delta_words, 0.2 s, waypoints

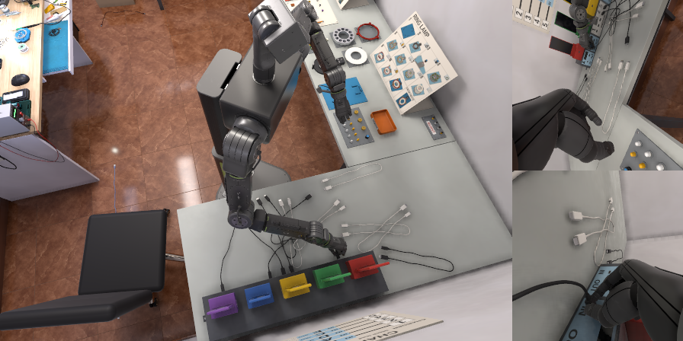R 333 1280 143, 16 82 -56, 96 -1 27, 1, tips 14 30 104, 13 48 105, 6 38 53, -8 36 47, -18 35 43. L 381 1135 719, 43 90 1, -2 0 100, 16, tips 13 -19 105, 13 -59 105, 5 -36 62, -8 -34 55, -18 -33 50. Base. Camera 2103, -1 93 38, 100 1 0

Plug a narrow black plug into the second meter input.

R near 8 ccw 1 tipleft 1 close 1t503531483i506469481m500500500r500500500l500500500 L near 1 tipaway 0i500500500m500500500r500500500l500500500 B500500500
